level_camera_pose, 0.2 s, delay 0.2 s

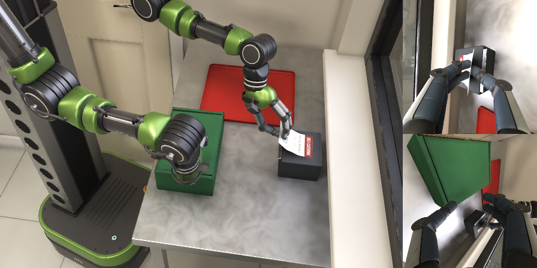R -16 823 634, 17 67 72, 15 -74 65, 47, tips 0 -33 146, 12 31 146, -12 31 147. L 210 864 740, 55 65 -52, -71 70 12, 0, tips 0 7 145, 12 -5 147, -12 -6 146. Base. Camera 985, -1 76 65, 100 1 0
R496706409517567572515426565047t500500500i500500500m500500500 L552716435555565448429570512000t500500500i500500500m500500500 B500500500

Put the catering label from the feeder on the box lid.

L549704435558562447433573512000t500490496i500508496m500507497
